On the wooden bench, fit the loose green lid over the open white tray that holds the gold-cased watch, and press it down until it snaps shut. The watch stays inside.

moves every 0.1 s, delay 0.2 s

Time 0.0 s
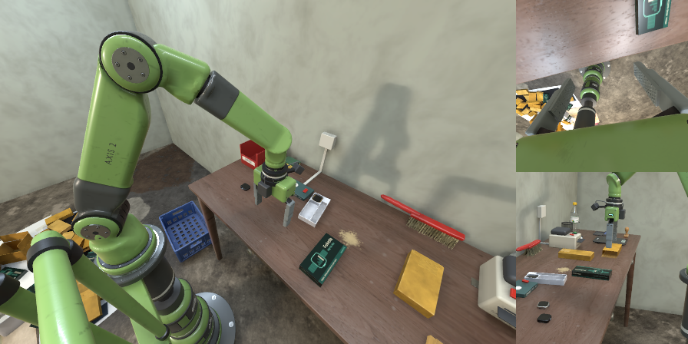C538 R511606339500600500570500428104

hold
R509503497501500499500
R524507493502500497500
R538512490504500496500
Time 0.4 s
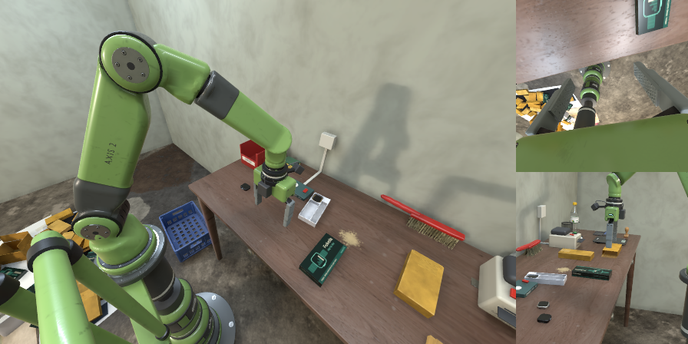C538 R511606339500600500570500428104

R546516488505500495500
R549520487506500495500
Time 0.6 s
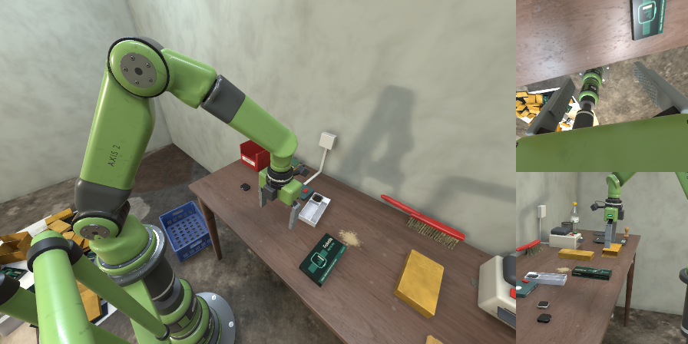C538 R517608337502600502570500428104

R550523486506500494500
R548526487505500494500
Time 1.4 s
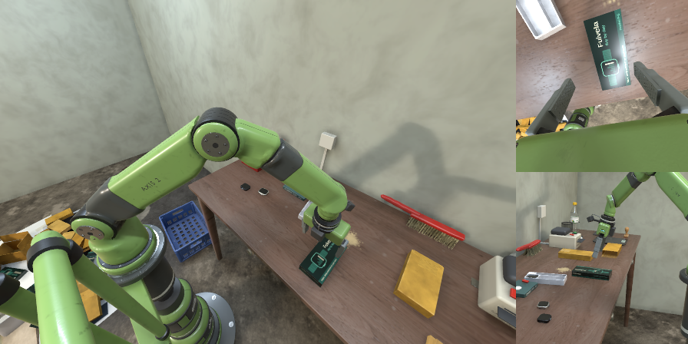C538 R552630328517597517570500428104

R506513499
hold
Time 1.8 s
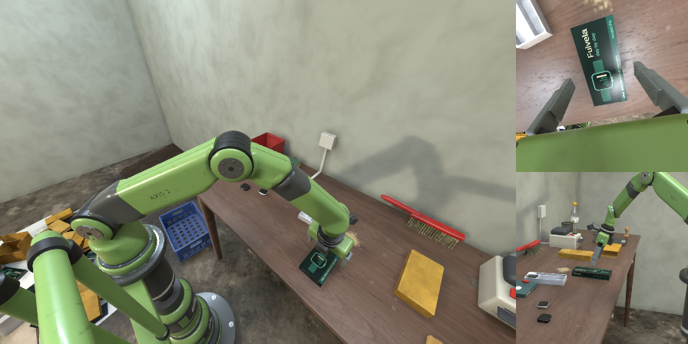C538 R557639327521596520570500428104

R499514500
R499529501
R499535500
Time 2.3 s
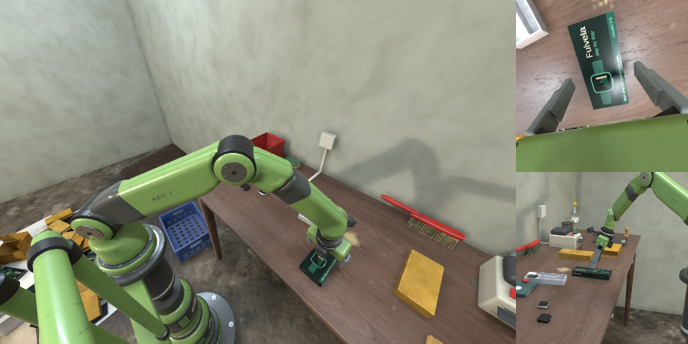C538 R557644327521596520570500428104

R500513500
R500506500
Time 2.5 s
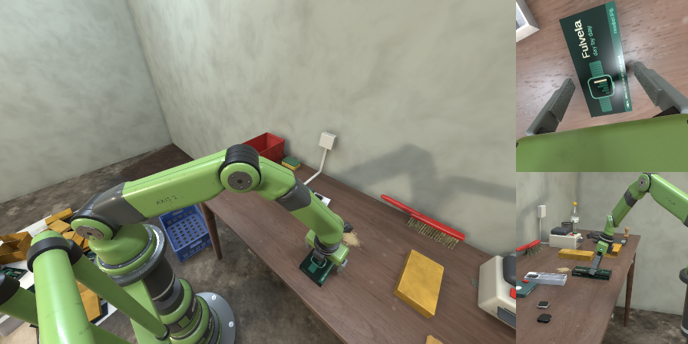C538 R557650327521596520570500428104

R500502500
hold
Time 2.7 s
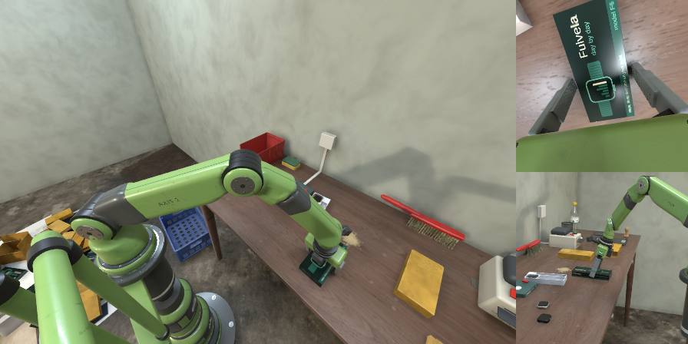C538 R557653327521596520570500428094

R500500500500500500475
hold
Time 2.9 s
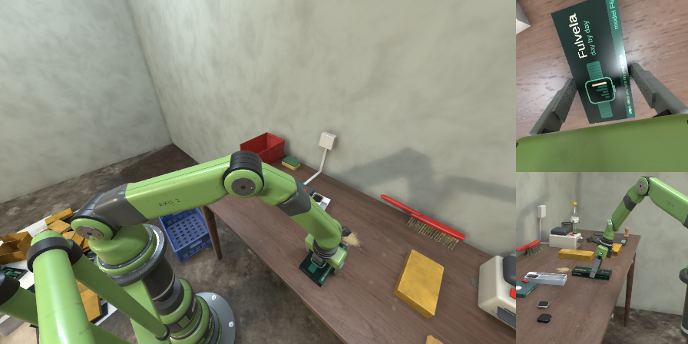C538 R557654327521596520570500428094

R500500500
hold
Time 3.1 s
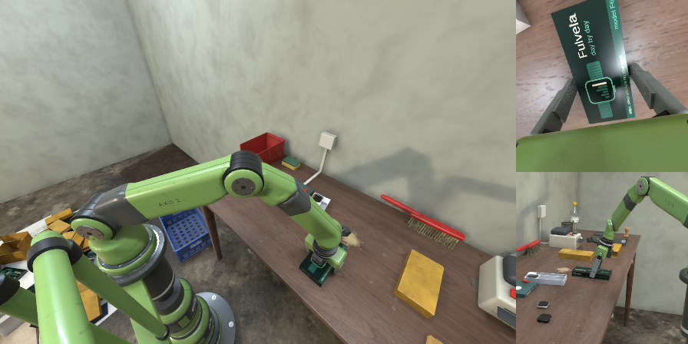C538 R557654327521596520570500428087

hold
hold
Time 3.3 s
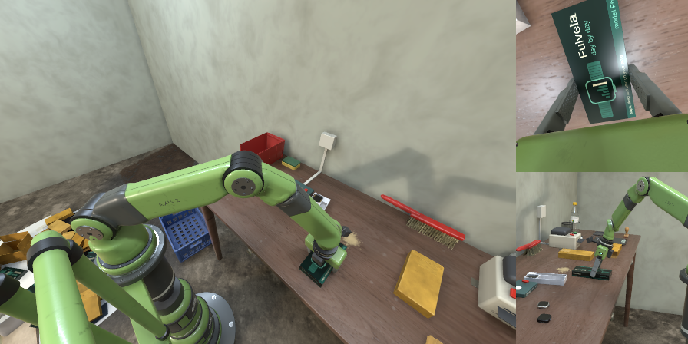C538 R557654327521596520570500428082

R501486504
R504472510
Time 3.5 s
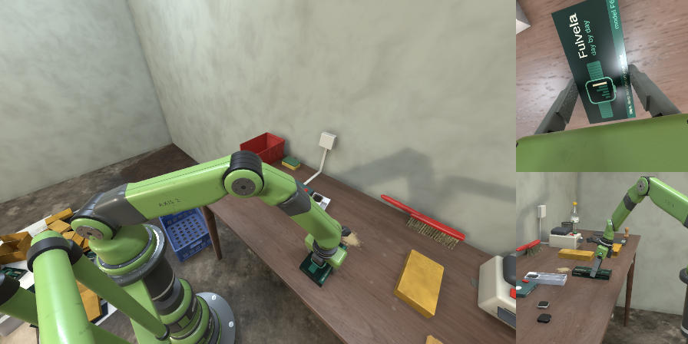C538 R557654327521596520570500428082

R509463523500498500500
R512465535500496500500
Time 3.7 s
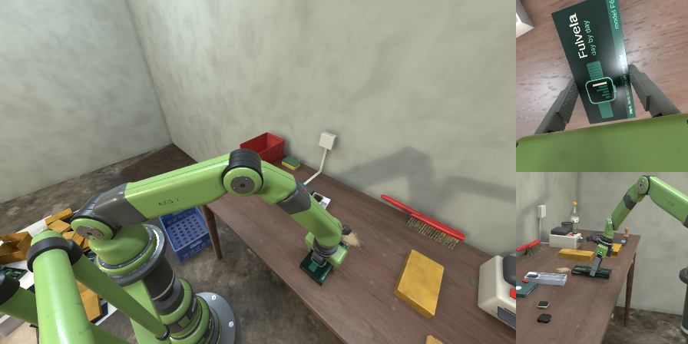C538 R557651328521596520570500428082

R516471547500495500500
R518479552500495500500
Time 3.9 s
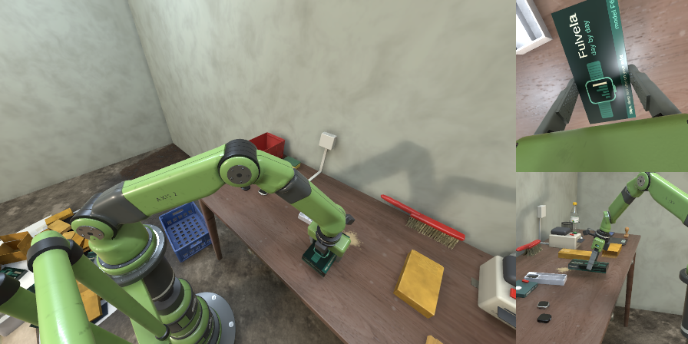C538 R559643333521596521571500430082

R518487555501495500500
R517492556501495500500
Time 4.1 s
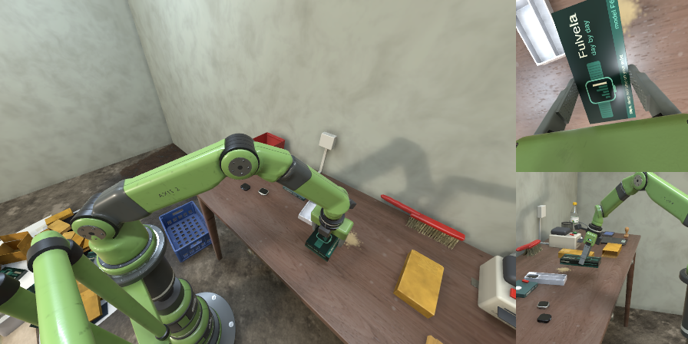C538 R562638343520596521573500432082

R513497553500495500500
R509500547500496500500
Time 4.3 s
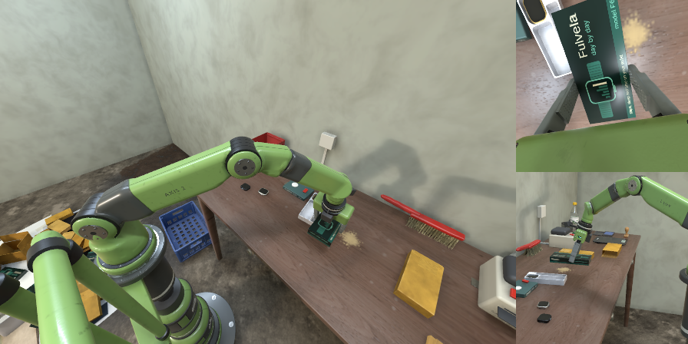C538 R566635354519596522576500435082

R505501528501497499500
R502500511501499499500
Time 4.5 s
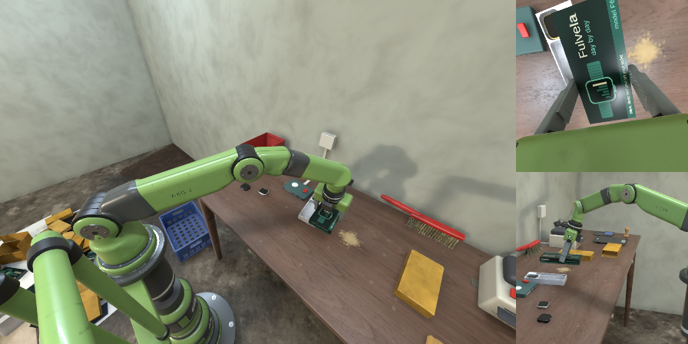C538 R568635364518596522578500437082

hold
hold
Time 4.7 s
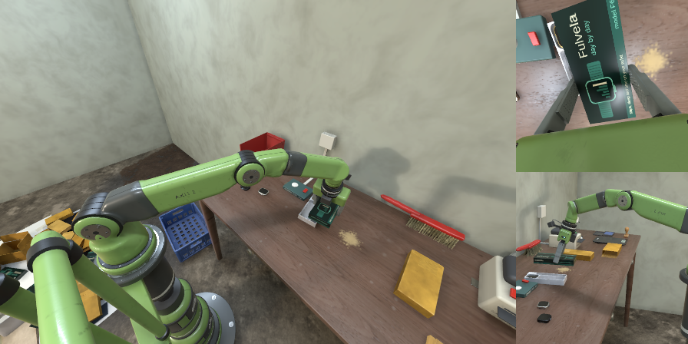C538 R569635369518596523579500439082

hold
R496506508501500501500
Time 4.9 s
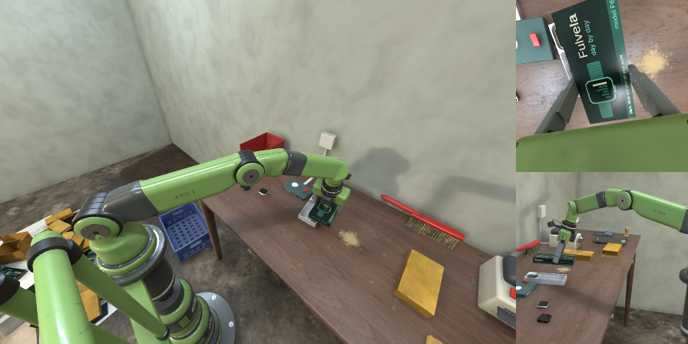C538 R569635369518596523579500438082

R491512517503499502500
R488519524504499502500
R489520522504500502500
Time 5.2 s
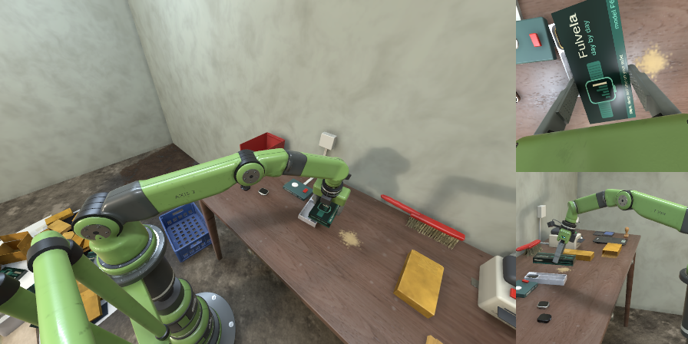C538 R569636370518596524579501438082

R491520517504500502500
R494517512504500502500
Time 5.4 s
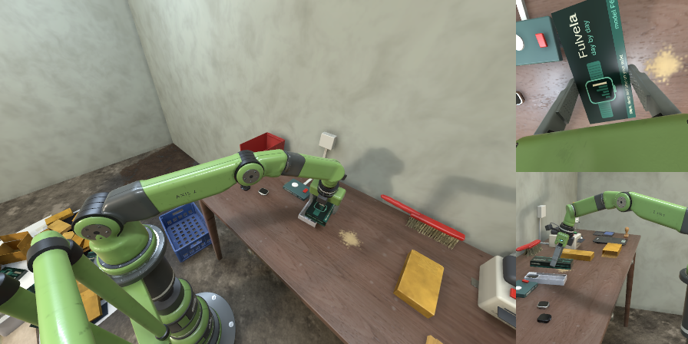C538 R566639375516595526579503439082

R497513509
R498509508
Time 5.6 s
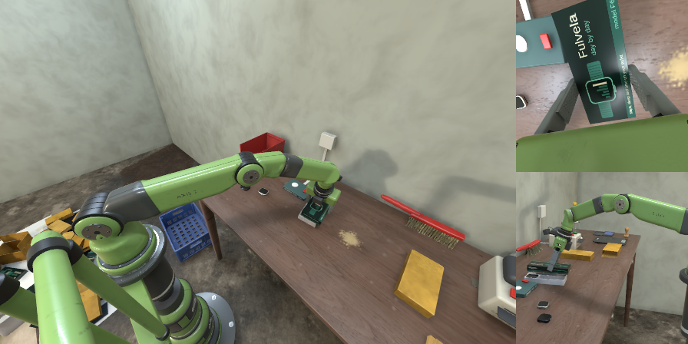C538 R564643378515595529579506439082

R499506508
R499503509
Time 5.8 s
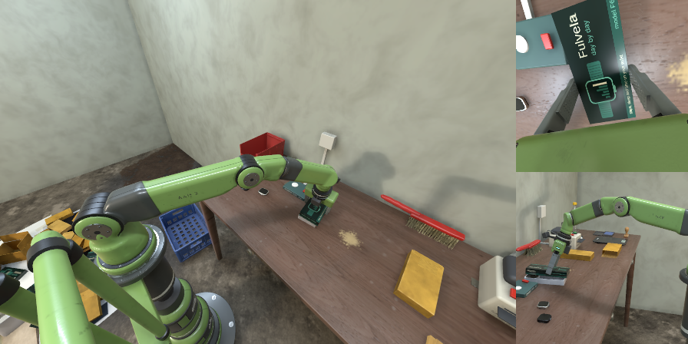C538 R564646380514594531579508439082

R499502507498500499500
R499503504497500498500
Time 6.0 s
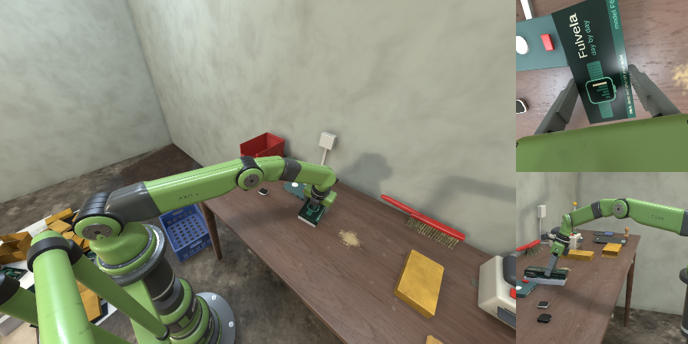C538 R563648382514594531579508439082

R500504502495500497500
R500504501494500497500
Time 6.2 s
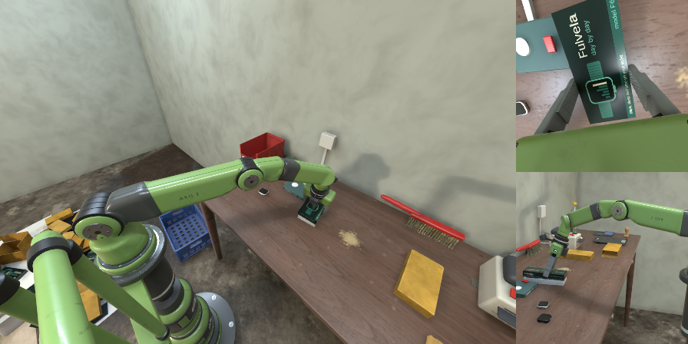C538 R563648383514594530579507439082

hold
R500501500498500499500
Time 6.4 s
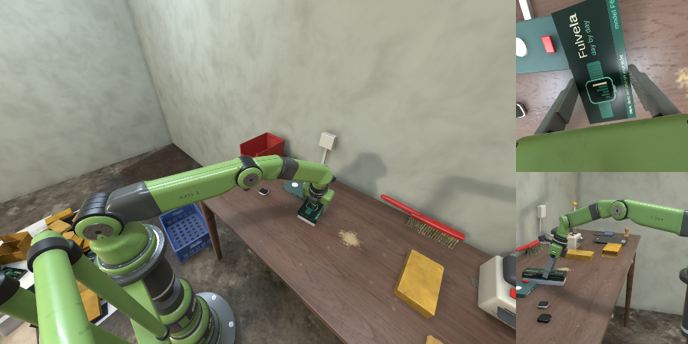C538 R563649384516595527579504439082

hold
hold
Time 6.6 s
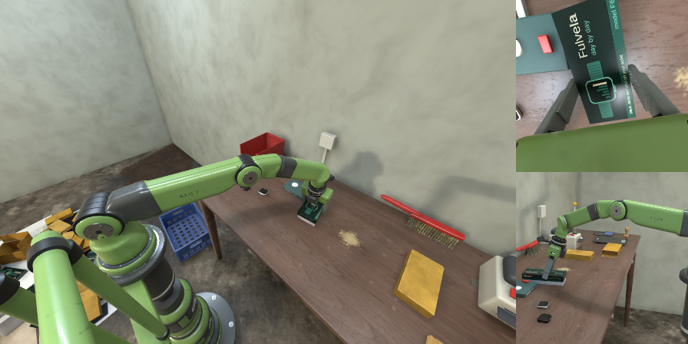C538 R563649384518596523579500439082

hold
R500505500
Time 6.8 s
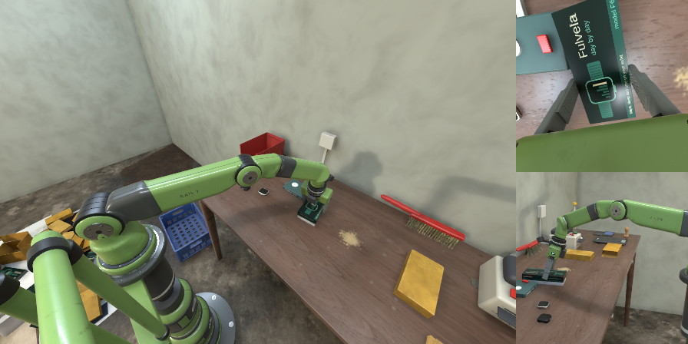C538 R563650384518596523579500439082

R500509500
R500511500
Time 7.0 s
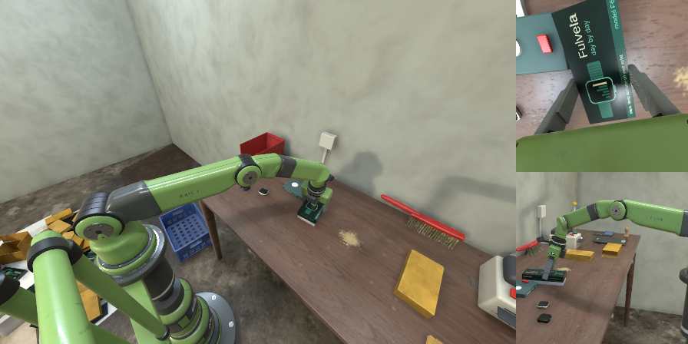C538 R563650384518596523579500439082

R500509500
R500508500
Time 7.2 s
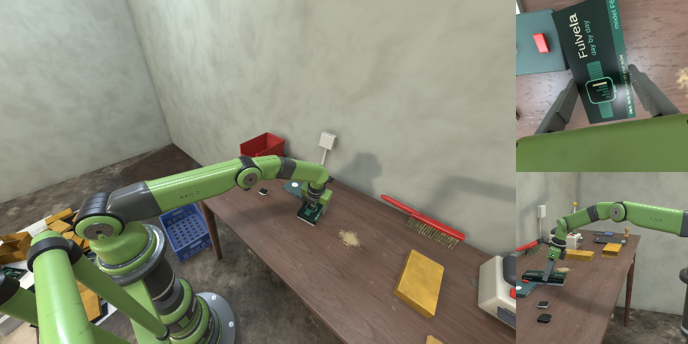C538 R563652384518596523579500439082

R500507500
hold
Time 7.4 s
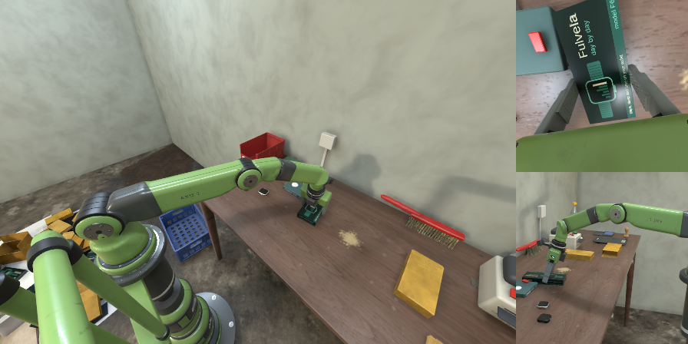C538 R563653384518596523579500439082

hold
R500503500499500500512
